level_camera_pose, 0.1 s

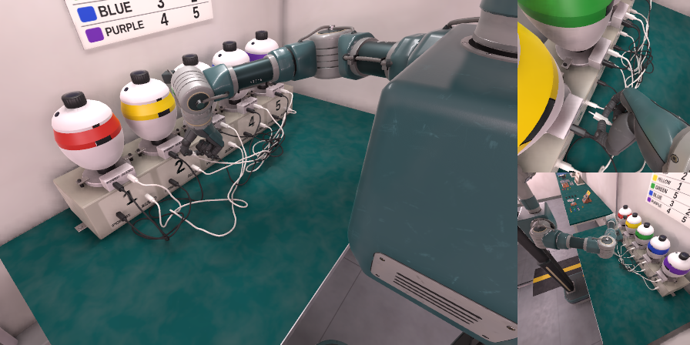R -188 426 603, -51 85 -10, 58 43 69, 0, tips 20 35 106, 19 55 108, 7 45 62, -11 43 55, -22 42 51. Base. Camera 538, -2 62 78, 100 3 0
R453606401449585490558543569000t500500500i500500500m500500500r500500500l500500500 B500500500

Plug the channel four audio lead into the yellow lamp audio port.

Rt500511494i502490494m500500499r501500500l501500499
